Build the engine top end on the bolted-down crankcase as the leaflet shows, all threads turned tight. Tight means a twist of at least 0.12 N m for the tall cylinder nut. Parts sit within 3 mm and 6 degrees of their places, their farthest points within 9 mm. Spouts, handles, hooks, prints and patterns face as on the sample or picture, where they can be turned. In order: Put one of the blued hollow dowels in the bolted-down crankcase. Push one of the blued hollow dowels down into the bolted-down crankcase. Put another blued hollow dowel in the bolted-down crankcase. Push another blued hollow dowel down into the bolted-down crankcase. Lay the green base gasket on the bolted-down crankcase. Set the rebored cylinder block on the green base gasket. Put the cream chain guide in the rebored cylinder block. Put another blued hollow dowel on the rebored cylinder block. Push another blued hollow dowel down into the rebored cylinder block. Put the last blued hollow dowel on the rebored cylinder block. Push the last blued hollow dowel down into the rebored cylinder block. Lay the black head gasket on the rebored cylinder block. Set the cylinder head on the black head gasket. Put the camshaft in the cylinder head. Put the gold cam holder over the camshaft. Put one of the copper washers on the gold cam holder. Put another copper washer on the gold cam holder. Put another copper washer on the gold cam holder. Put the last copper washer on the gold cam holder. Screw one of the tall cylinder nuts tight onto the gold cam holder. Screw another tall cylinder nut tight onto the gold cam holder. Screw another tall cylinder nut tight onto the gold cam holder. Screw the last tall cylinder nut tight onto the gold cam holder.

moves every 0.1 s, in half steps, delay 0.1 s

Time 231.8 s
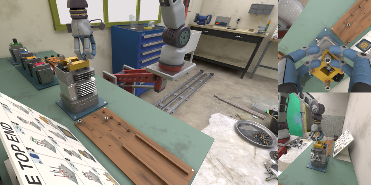C532 R451553397509600501508500400018t519483630i518517630m482519632r482483631e513447445

hold
hold
R500502484
R507502471
R531504478
R552500497
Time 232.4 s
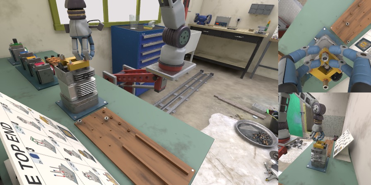C532 R450553395509600501508500400018t519483630i518517630m482517630r482483631e512448444

R544500516
R516500526
R472500523
R450500505
R456502484m500499500
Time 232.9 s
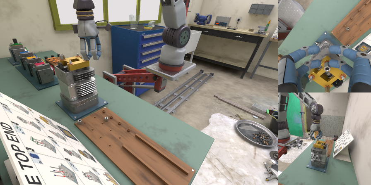C532 R456553397509600501508500400018t519483630i518517630m482517630r482483631e516445446

R484502474m500497499
R528500477
R550500495
R544500516
R516500526
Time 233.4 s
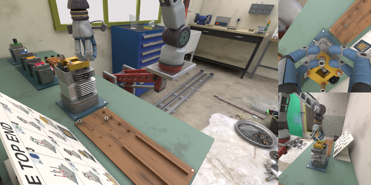C532 R454553394509600501508500400018t519483630i518517630m482517630r482480632e515446444

R474500521
R450500505
R456502484m500499500
R484500474
R528500477
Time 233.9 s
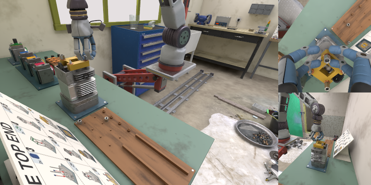C532 R451553396509600501508500400018t519483630i518517630m482519631r482483631e512447445

R550500495
R545500518
R516502526
R472500523
R450500505
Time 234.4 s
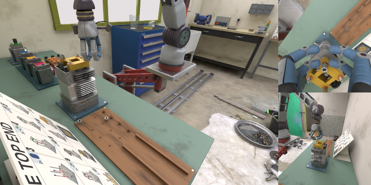C532 R457553396509600501508500400018t519483630i518517630m482517630r482483631e517445446

R456500484
R486500473
R528500477
R550500495
R544500516
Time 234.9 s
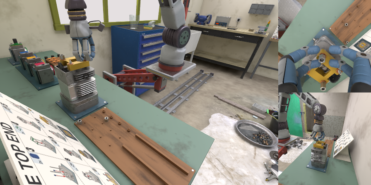C532 R451553393509600501508500400018t519483630i518517630m482517631r482481631e513447444

R516500526
R472500523
R450500505
R456502484
R487500474m500497499
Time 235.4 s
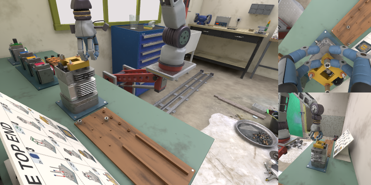C532 R452553397509600501508500400018t519483630i518517630m482520631r482483631e514446446

R528500477
R550500495
R544500516
R516500526
R474500521
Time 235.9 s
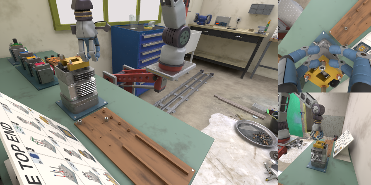C532 R457553394509600501508500400018t519483630i518517630m482517631r482482631e516445445

R450500505
R456502484
R484500474
R528500477
R550500495t500499500i500501500m500501500r500498500
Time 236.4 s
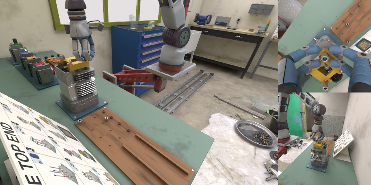C532 R450553394509600501508500400018t519483630i518517630m482517631r482483631e512448444

R540504509
R512506511r500503498
R472502510499500511500m500501500r500501499
R453498502499500524500r500501500
R458494498499504534500
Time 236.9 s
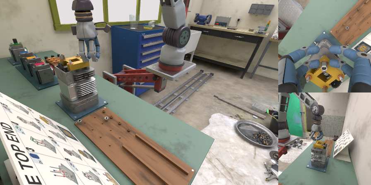C532 R456554395509600501508500400020t519482630i518518631m482518631r482481630e516445445

R470494498499510537500
R482492499499516537500
R481496502500520531500
R484498503499522518500
R485500504501520507500
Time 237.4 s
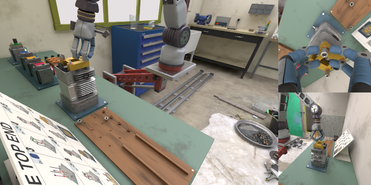C532 R446553395478598501498501400020t519482630i518518631m482518631r482482631e521442447

R490500500500512500500
R496500501
hold
hold
hold
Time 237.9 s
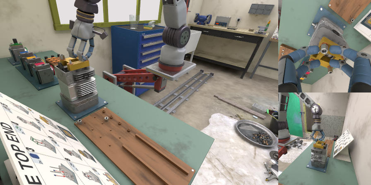C532 R444553395476597503489500401020t519482630i518518631m482518631r482482631e521443446

R501500502500508500500
R501500502500518500500
R501500504500532500500
R501500504500540500500
R501500504500536500500
R503500503501526502500t500501500i500498500m500498500r500502500
